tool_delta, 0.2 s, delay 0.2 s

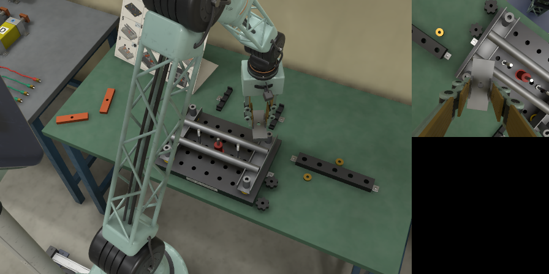R 129 1175 897, 1 100 1, -100 1 -3, 43. Base. Camera 1368, -3 82 57, 100 4 0

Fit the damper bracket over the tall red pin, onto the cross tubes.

R511585506498501534489 B500500500
